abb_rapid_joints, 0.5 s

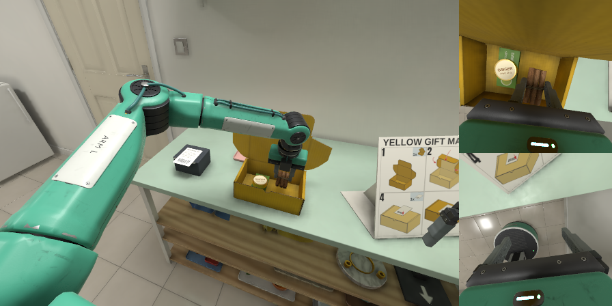R joints 100 67 -88 118 -81 99 -129, 487 -340 165, 0 0 -100, 0 -100 0, 110. L joints 105 16 -110 85 95 -72 67, 670 29 93, 20 0 -98, 0 -100 0, 38. Torso joints 493. Base. Head 21 34. Camera 138 30 533, 77 29 -57, 35 -94 0
T_ROB_R: MoveAbsJ [100.5,67.4,-87.6,117.9,-80.8,98.6,-128.7], vmax, fine, tool0;
T_ROB_R: g_MoveTo 110.0;
T_ROB_L: MoveAbsJ [105.2,16.4,-109.7,84.6,95.4,-71.8,66.5], vmax, fine, tool0;
T_ROB_L: g_MoveTo 37.8;
Set_torso [493.5];
Set_base [0.0,0.0,0.0];
Set_head [20.5,34.4];

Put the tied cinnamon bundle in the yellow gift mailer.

T_ROB_L: MoveAbsJ [100.2,15.7,-112.7,84.5,90.8,-67.0,68.8], vmax, fine, tool0;
T_ROB_L: g_MoveTo 24.8;
